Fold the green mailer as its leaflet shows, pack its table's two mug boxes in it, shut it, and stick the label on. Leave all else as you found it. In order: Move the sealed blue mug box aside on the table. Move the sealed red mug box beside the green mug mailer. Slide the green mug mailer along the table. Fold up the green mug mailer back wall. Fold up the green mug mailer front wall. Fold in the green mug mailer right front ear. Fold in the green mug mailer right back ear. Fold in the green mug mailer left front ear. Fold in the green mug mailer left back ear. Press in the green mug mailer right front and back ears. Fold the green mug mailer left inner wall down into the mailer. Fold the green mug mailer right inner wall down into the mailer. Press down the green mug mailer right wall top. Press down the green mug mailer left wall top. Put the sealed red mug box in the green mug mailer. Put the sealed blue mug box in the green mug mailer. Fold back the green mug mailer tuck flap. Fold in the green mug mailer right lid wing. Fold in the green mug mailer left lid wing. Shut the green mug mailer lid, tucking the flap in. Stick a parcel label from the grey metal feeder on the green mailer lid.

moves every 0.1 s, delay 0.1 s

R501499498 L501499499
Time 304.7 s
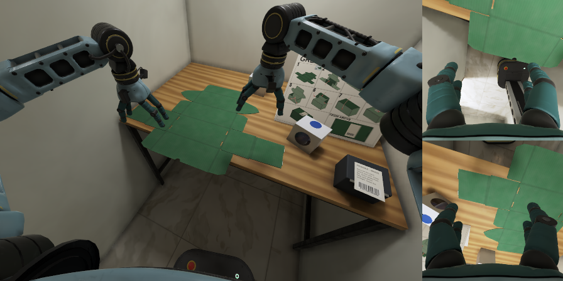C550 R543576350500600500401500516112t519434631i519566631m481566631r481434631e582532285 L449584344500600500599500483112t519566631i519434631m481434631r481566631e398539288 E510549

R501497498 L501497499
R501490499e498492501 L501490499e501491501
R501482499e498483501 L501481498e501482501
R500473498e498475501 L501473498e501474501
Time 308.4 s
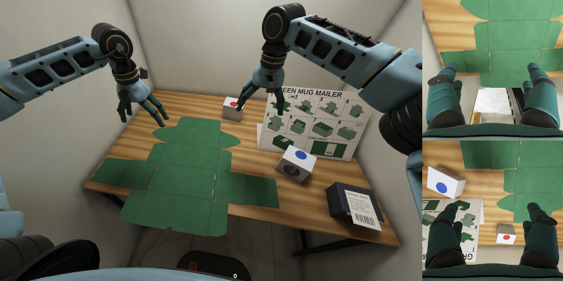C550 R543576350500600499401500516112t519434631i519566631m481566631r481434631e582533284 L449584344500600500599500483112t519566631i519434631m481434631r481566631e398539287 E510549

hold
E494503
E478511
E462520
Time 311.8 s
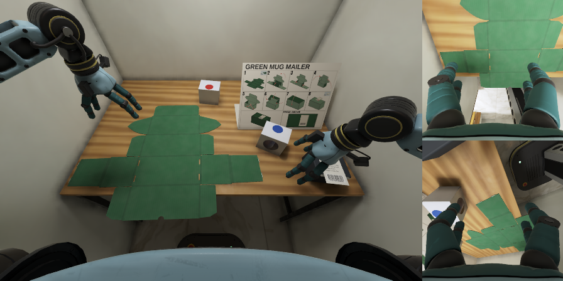C555 R572603303477596512454500411107t519438631i519562631m481562631r481438632e632548236 L430582335500600500600500500112t519566631i519434631m481434631r481566631e389537271 E500554

R500499498
hold
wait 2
L503500500500499498500
L512502502501498495500
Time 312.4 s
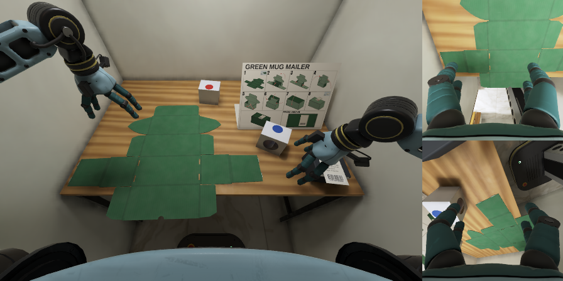C555 R572603303477596512454500411107t519438631i519562631m481562631r481438632e632548236 L430582335500600500600500500112t519566631i519434631m481434631r481566631e389538271 E500554

L526504506502495489500
L543505509502491482500
L559503512501487474500
L574500514499482466500
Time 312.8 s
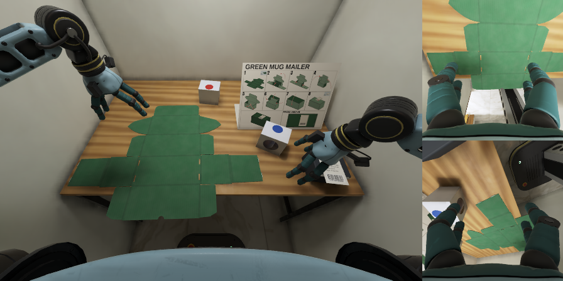C555 R572603303477597512454500411107t519438631i519562631m481562631r481438632e632548236 L440583338515599502599485507112t519566631i519434631m481434631r481566631e391539274 E500554

L587493516495476458500
L596482518490470451500e511517515
L598470522482464445500e513519516
L594457528473459439500
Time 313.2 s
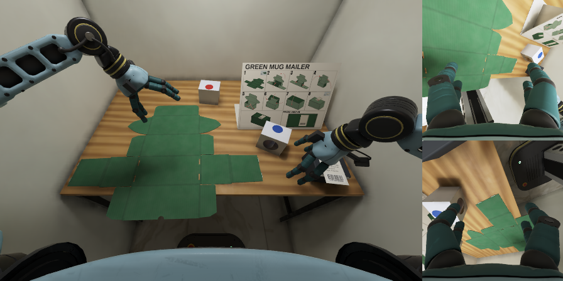C555 R572603303477597512454500411107t519438631i519562631m481562631r481438632e632548236 L471580344559581506574443536112t519566631i519434631m481434631r481566631e395545279 E500554

L581447537463455434500
R500499499 L564442548451452430500
L543443561439451426500
L521455572428452422500
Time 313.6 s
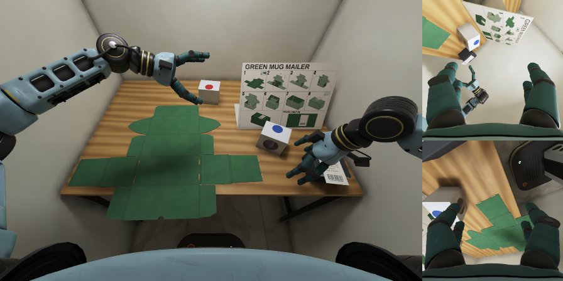C555 R572603303477597512454500411107t519438631i519562631m481562631r481438632e632548235 L500561358593525525492447585112t519566631i519434631m481434631r481566631e401554285 E500554

L500479579419453420500
L483514578413455418500
L473553567410456418500e536546507
L473585549409456420500e539545504
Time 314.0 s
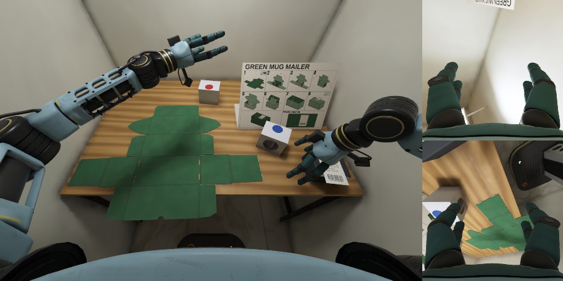C555 R572603303477597512454500411107t519438631i519562631m481562631r481438632e632548235 L500554386569490571450565557112t519566631i519434631m481434631r481566631e412568290 E500554

L487590528413457422500e545535506
L510571510423460427500e553522510
L531548495434462433500e558509513
L542532484442464441500e558501513
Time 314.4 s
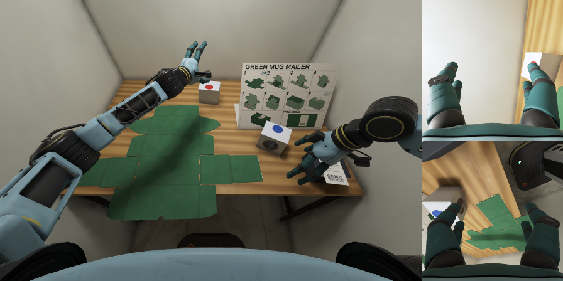C555 R572603302477597512454500411107t519438631i519562631m481562631r481438632e632548235 L497583397534530589530586460112t519566631i519434631m481434631r481566631e429577292 E500554

L537526477448463451500e554497510
L518524476454462463500
L497523479462462476500
L483521482469465485500e528497502
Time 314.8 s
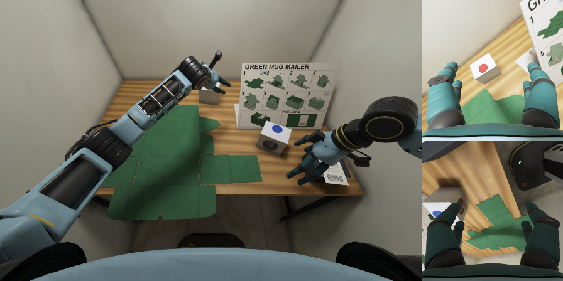C555 R571603302477596512454500411107t519438631i519562631m481562631r481438632e631548235 L506593390524564573585522453112t519566631i519434631m481434631r481566631e444576295 E500554

L480517484475471491500e521498500
L483514486481477495500e517498500
L489509489487485498500e512497500
L493505493493491499500
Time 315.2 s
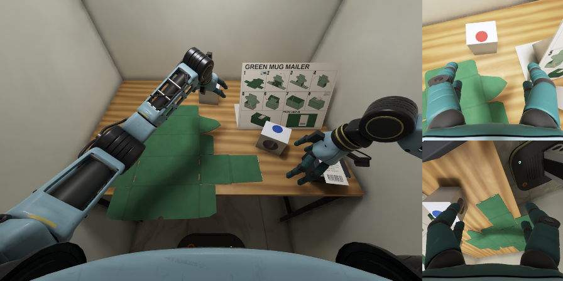C555 R572603302477596512454500411107t519438631i519562631m481562631r481438632e631548235 L501599385511580558598502479112t519566631i519434631m481434631r481566631e449576295 E500554

hold
hold
hold
hold
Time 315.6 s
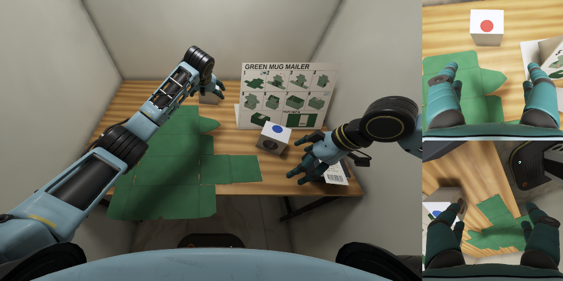C555 R572603302477596512454500411107t519438631i519562631m481562631r481438632e631548235 L500601383508584554599500486112t519566631i519434631m481434631r481566631e450576295 E500554

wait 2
L499499498
L498499497
hold
L498499498
hold
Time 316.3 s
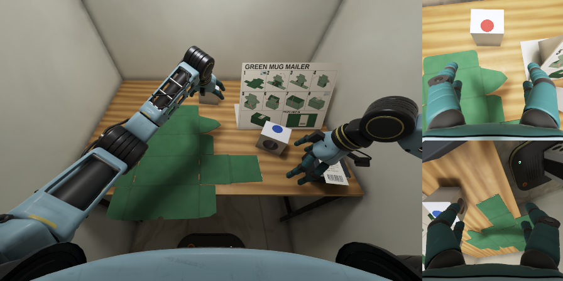C555 R572603302477596512454500411107t519438631i519562631m481562631r481438632e631548235 L500600383508584554599500486112t519566631i519434631m481434631r481566631e450576295 E500554

hold
Lt500502499i500498499m500498499r500502499
Lt500509496i500491496m500491496r500509496
L499499499t500519489i500481489m500481489r500519489
Lt500524484i500475484m500475484r500525484
Lt500520486i500479485m500479485r500521485
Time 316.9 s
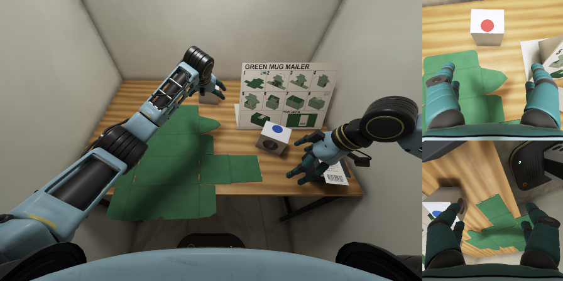C555 R572603302477596512454500411107t519438631i519562631m481562631r481438632e631548235 L499600383508584554599500486112t519579625i519423626m481423626r481577626e450576295 E500554

hold
hold
hold
hold
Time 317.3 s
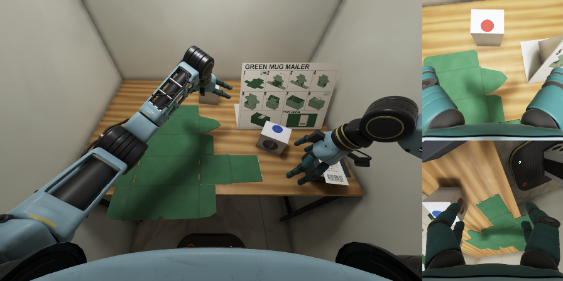C555 R572603302477596512454500411107t519438631i519562631m481562631r481438632e631548235 L500600383508584554599500486112t519594613i519406613m481406613r481594613e450576295 E500554

B503500500
B511499500
B522499500
B533499500
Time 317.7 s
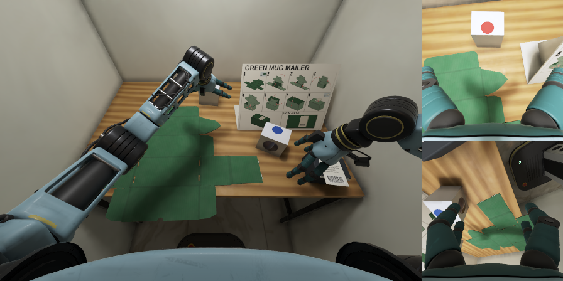C554 R572602303477596513454500411107t519438631i519562631m481562631r481438632e632549238 L500600384508583554599500486112t519594613i519406613m481406613r481594613e450576297 E500554

B542499500
B548498500
B551498500
B551498500
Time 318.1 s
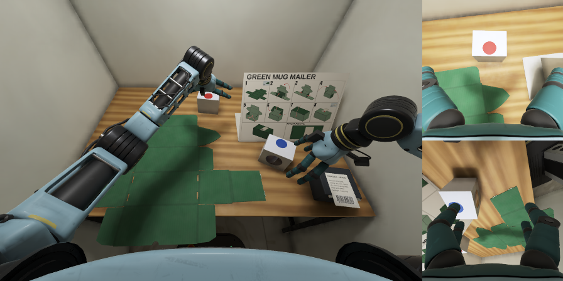C555 R572603303477597512454500411107t519438631i519562631m481562631r481438632e631548233 L500601383508584554599500486112t519594613i519406613m481406613r481594613e450576292 E500554

B548498500
B541498500
B533499500
B523499500
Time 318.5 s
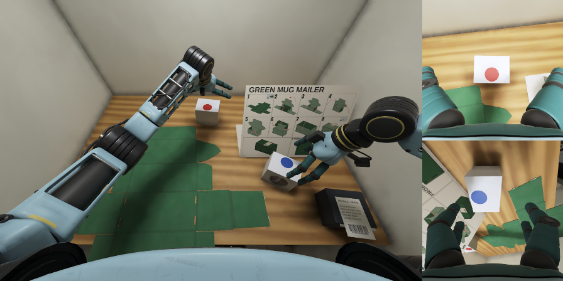C555 R571603302477597512454500411107t519438631i519562631m481562631r481438632e631548234 L499601382508584554599500486112t519594613i519406613m481406613r481594613e450576293 E500554

B511500500
hold
hold
R499499498
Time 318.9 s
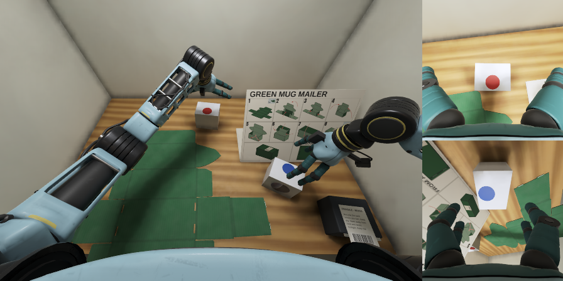C555 R572602302477596512454500411107t519438631i519562631m481562631r481438632e632548235 L499600382508584554599500486112t519594613i519406613m481406613r481594613e450576295 E500554

hold
hold
hold
hold
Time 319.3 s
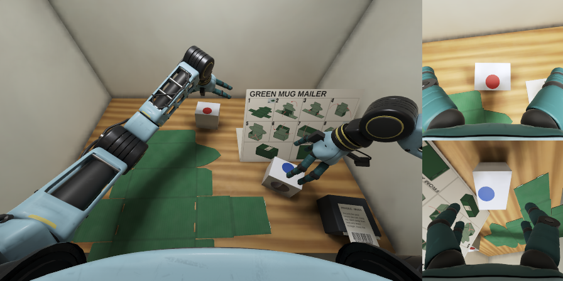C555 R572603302477596512454500411107t519438631i519562631m481562631r481438632e631548235 L500601383508584554599500486112t519594613i519406613m481406613r481594613e450576295 E500554

hold
hold
hold
R498517500 L499517499t500497502i500503502m500503502r500497502
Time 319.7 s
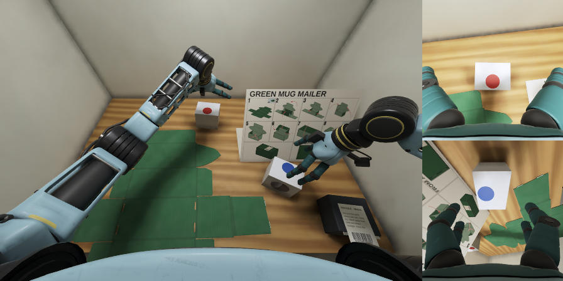C555 R572603302477596512454500411107t519438631i519562631m481562631r481438632e631548235 L499600383508584554599500486112t519594613i519406613m481406613r481594613e450576295 E500554

R498535499 L499534498t500498502i500504504m500504504r500496504
R497547499 L499548498t500490508i500517512m500517512r500483512
R498550499 L500551499t500499501i500504503m500504503r500496503
R498551499 L500551499t500490507i500519511m500519511r500481511
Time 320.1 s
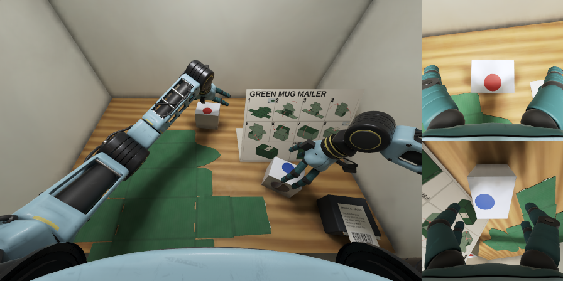C555 R571617303477596512454500411107t519438631i519562631m481562631r481438632e631550238 L500614383508584554599500486112t519588619i519416621m481416621r481584621e450581292 E500554

R499548498 L499548498t500501498i500495496m500495496r500505496
R499533498 L499533498t500496503i500508505m500508505r500492505
R499516498 L499517498t500504497i500490493m500490493r500510493
R499504499500501499500 Lr500507495
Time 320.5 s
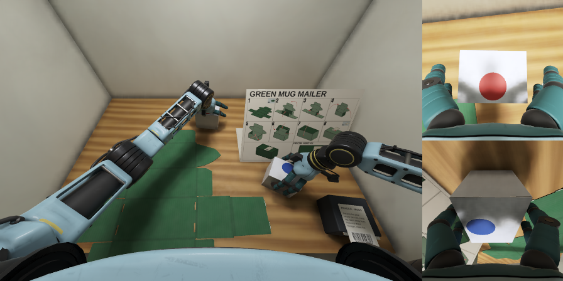C555 R571630302477596512454500411107t519438631i519562631m481562631r481438632e631551241 L500627383508584554599500486112t519586620i519419623m481419623r481581623e452585290 E500554

R499500499
hold
hold
hold
hold
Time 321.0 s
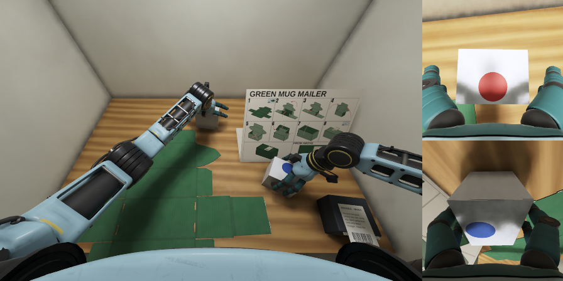C555 R571630303477597512453500412107t519438631i519562631m481562631r481438632e631552241 L500628383508584554599500486112t519589617i519411617m481411617r481589617e452585290 E500554

hold
R498499500
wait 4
Rt500505500i500495500m500495500r500504499 Lt500497501i500505503m500505503r500496502
hold
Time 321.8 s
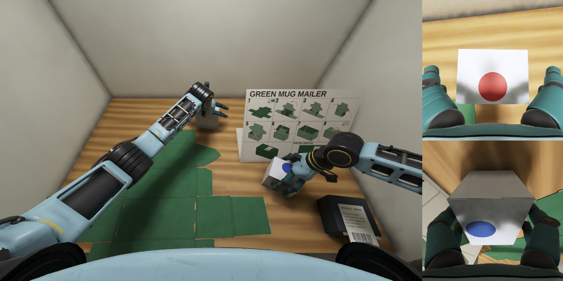C555 R571630303477597512453500412107t519438631i519562631m481562631r481438632e631552242 L500628383508584554599500486112t519589618i519411617m481411617r481589617e452585290 E500554

Rt500505500i500495500m500495500 Lt500496502i500505503m500505503r500496502
Rt500504500i500495500m500495500r500505500 Lt500494503i500505502m500505502r500495502
Rt500505500i500495500m500495500r500506500 Lt500495503i500505502m500505502r500495503
Ri500495500m500495500r500506500 Lt500495503i500505503m500505503r500495503
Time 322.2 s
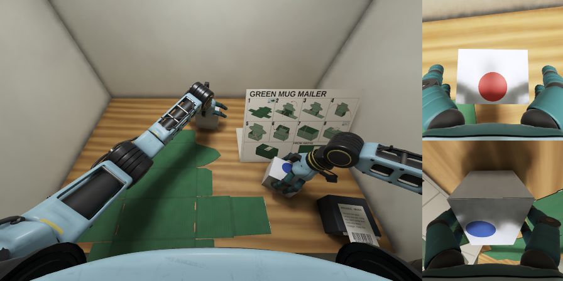C555 R571630303477597512453500412092t519446631i519554631m481554631r481444631e631552242 L500628383508584554599500486112t519582621i519418621m481418621r481582621e452585290 E500554

Rt500504500i500495500m500495500r500505500 Lt500495504i500506504m500506504r500494504
Rt500505500i500495500m500495500r500505500 Lt500495504r500495504
Ri500495500m500495500r500506500 Lt500495504i500504503m500504503r500495504
Rt500501500i500495500m500495500r500506500 Lt500494504i500504503m500504503r500495503
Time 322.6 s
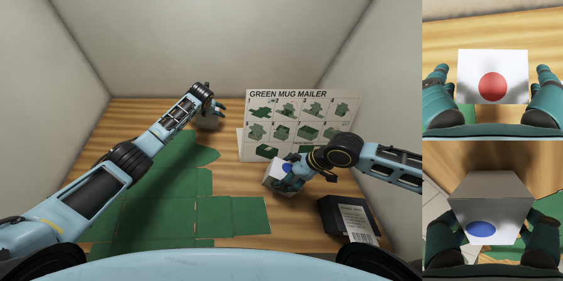C555 R571630303477597512453500412084t519450631i519550631m481550631r481449631e631552242 L500628383508584554599500486112t519577625i519423624m481423624r481577624e452585290 E500554

Rt500499500i500495500m500495500r500501500 Lt500493504r500494504
Rt500503501r500505501 Lt500493504i500504503m500504503r500494504
Rt500508501i500491501m500491501r500511501 Lt500493503i500505503m500505503r500499500
Rt500512500i500486500m500486500r500517500 Lt500494502i500505503m500500499
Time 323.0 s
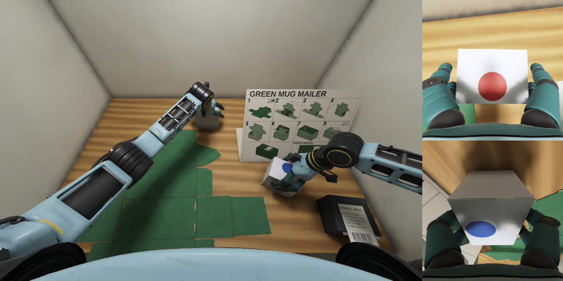C555 R571630303477597512453500412081t519450631i519548631m481548631r481451631e631552242 L500627383508584554599500486112t519569630i519427627m481426627r481573628e452585290 E500554

Rt500510500 Lt500494501i500505503m500500499r500501499
Ri500485500m500485500r500514500 Lt500494500i500505502m500499499
Lt500498500i500505502m500498499
Lt500501500i500505501m500498499
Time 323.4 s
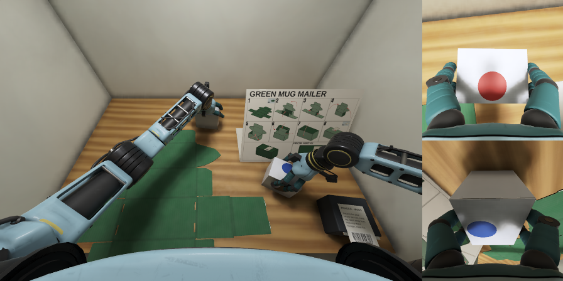C555 R571630303477597512453500412078t519453631i519547631m481547631r481453631e631552242 L500628383508584554599500486112t519562631i519433630m481426626r481574627e452585290 E500554

Li500506501
hold
Lt500495501i500504502m500503502r500495502
Lt500491502i500509503m500509504r500490504
Lt500488503i500515505m500514506r500485506
Li500517504r500488504
